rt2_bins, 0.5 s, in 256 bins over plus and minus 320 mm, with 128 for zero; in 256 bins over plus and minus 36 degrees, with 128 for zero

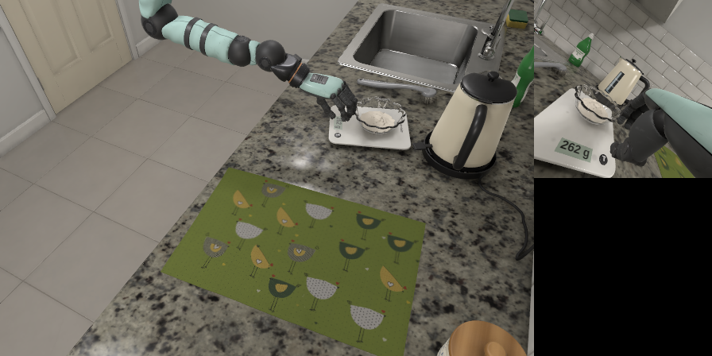R 465 48 88, 44 5 -90, 89 10 44, 32, tips 15 23 124, 23 70 125, 5 70 125, -13 71 121, -33 71 110. Base. Camera 685 -783 738, -32 60 -73, 89 46 -1

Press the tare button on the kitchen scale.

0 129 123 126 128 141 122 169 128 128 128 128 128 128 128 128 128 128 128 128 128 128 128 128 128 128
